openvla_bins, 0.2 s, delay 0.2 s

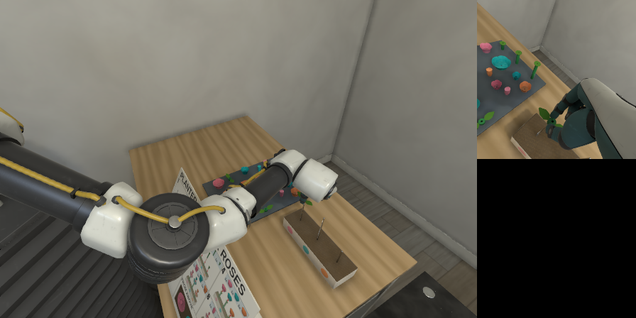R 203 116 682, -10 67 74, 68 -50 54, 2, tips 15 34 124, 16 58 126, 6 43 72, -10 41 64, -21 39 58. Base. Camera 697, -5 -77 -63

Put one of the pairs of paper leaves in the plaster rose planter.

128 130 130 128 128 128 0 128 128 128 128 128 128 128 128 128 128 128 128 128 128 128 128 128 128
